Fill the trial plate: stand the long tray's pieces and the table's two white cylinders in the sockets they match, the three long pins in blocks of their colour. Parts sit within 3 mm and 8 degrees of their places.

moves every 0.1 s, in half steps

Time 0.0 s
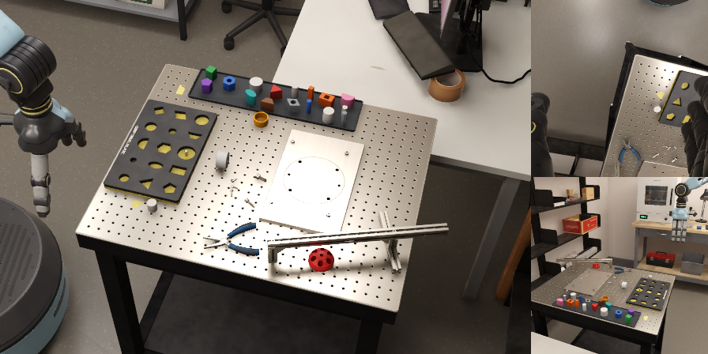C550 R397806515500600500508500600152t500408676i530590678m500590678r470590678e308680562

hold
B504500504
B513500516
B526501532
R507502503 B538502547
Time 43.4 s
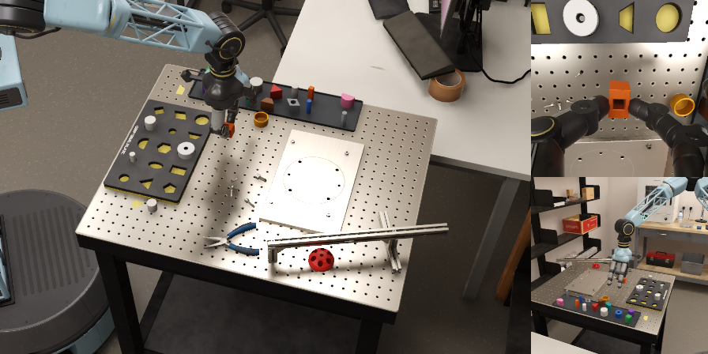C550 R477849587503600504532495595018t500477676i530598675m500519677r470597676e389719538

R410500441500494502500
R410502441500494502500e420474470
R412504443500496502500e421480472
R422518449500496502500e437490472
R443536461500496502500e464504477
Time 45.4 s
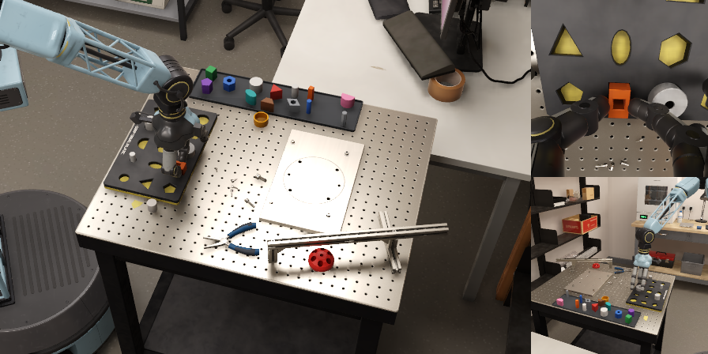C550 R451864570501600503526497596018t500477676i530598675m500519677r470597676e373717529

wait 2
Rt500506498i500499500m500493498
Rt500502499m500498499
Rt500499500i500501500m500501500
Ri500501500
Rt500499500
Rt500499500m500501500
Rt500497500m500503500
Rt500497500
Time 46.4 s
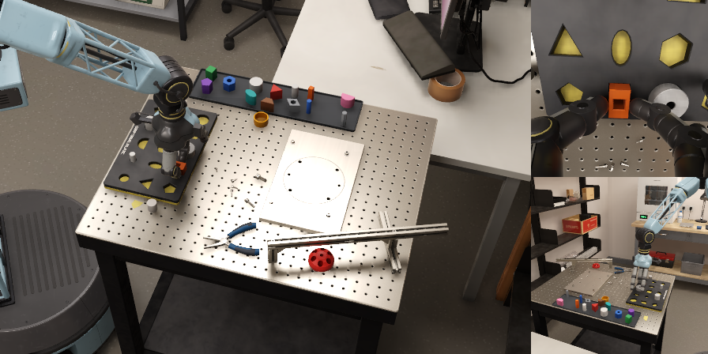C550 R451864570501600503526497596024t500475676i530598675m500521677r470597676e373717529

Rm500503500
Rt500499500m500503500
Rm500503500
R500492502
R500482502m500503501e489496498
R500470500i500503498r500503498
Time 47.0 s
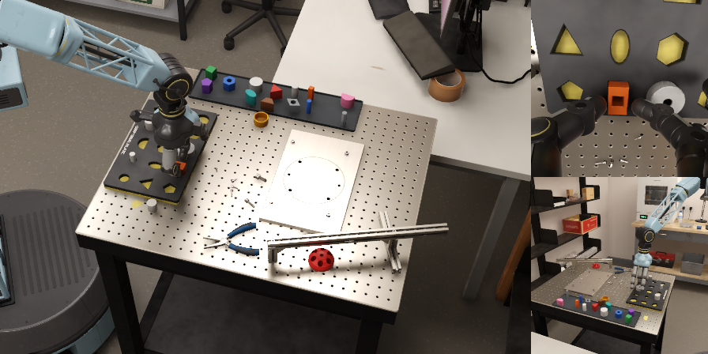C550 R451861570501600503526497596028t500473676i530598675m500524677r470597676e372716529

R502462500t500499500i500514492m500502501r500515491
R521450512500502500500t500498500i500520487r500520487
R545448527i500518487
R572464542500504500500i500512490m500501500r500513490e545506519
R591486553500504500500i500508494r500509493e574526519
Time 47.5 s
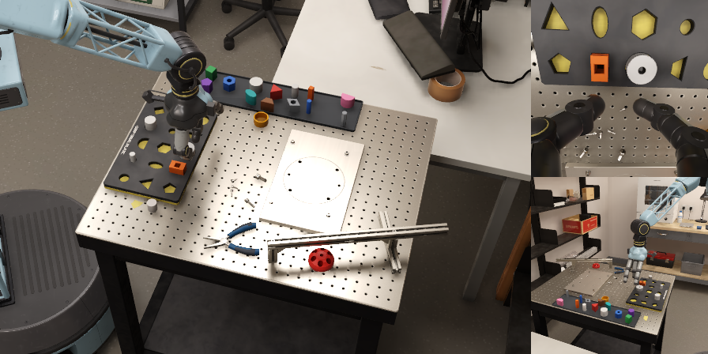C550 R461851576501600503528497596031t500471676i530621660m500526678r470619661e374713532

R600500559500506500500i500505496e589536524
R603500560r500503497e588536531
R600500559500504500500i500501499e585538533
R600500559500506500500r500501499e584538538
R602500558500506498500e580540540
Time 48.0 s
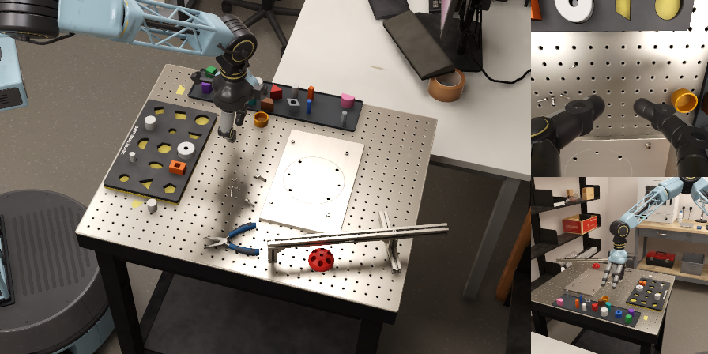C550 R487851591500600503533497594032t500471676i530624657m500526678r470624657e396723539

R602500558500504498500
R600500559500504498500
R600500559500504498500
R601500561499504496500e572548552
R600500559499504496500
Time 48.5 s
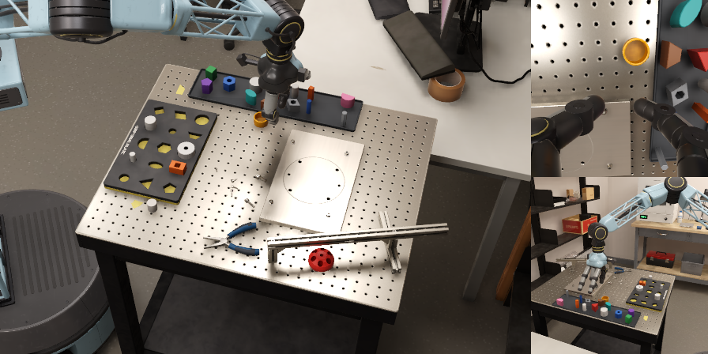C550 R512851606501600503536497593032t500471676i530625657m500526678r470624657e416735552

R602500558502506498500
R602500558
R603500560500504498500e565560574
R602500558499504496500e563564579
R600500557499506496500e561566585
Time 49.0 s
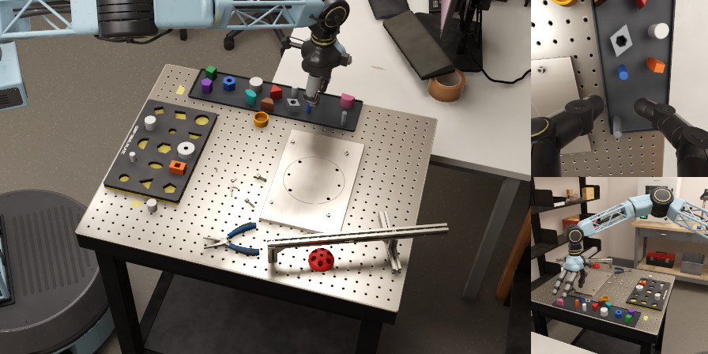C550 R538851621501600504540496591032t500471676i530625657m500526678r470624657e433750570

R595502556e557566594
R586512549499504496500e548568590
R570522541
R543528522
R518526508
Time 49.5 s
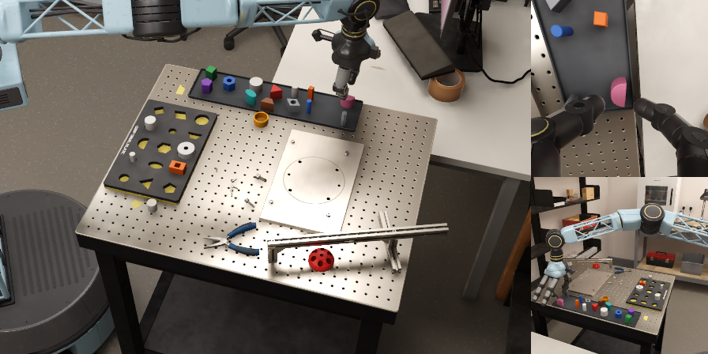C550 R554855630501600504543496590032t500471676i530625657m500526678r470624657e445767591

R504518499
hold
hold
R500500498500502500500
hold
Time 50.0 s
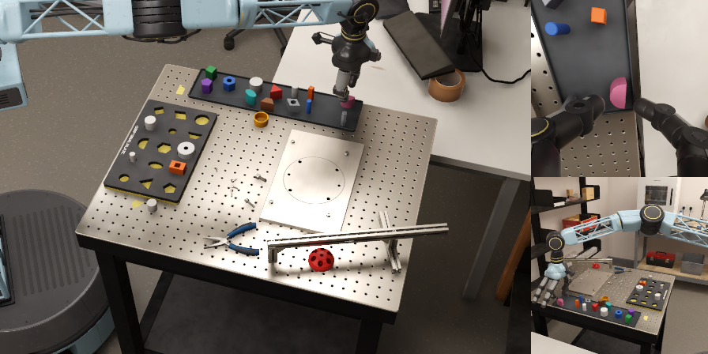C550 R555857630502600504543496590032t500471676i530625657m500526678r470624657e445768591

R500500500
R498504500
R498516500
R498526498
R498530500
R500524500t500503500m500497500
